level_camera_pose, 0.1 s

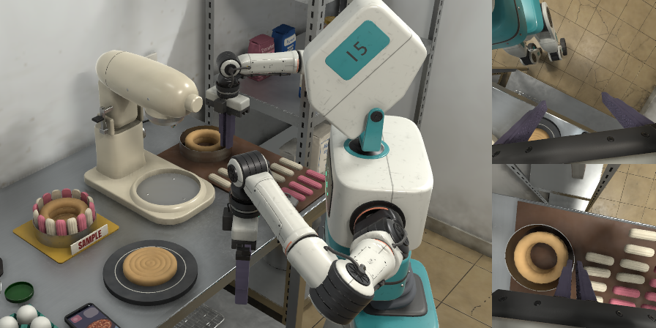R -20 1141 1911, 0 100 1, 80 0 -60, 9. L 29 1003 1152, 0 100 0, -6 0 -100, 128. Camera 1204, 2 54 84, 100 -3 0
R495785728500600501580500440009 L507751538500600500494500400128

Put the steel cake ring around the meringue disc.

R495788728500600501580500440010
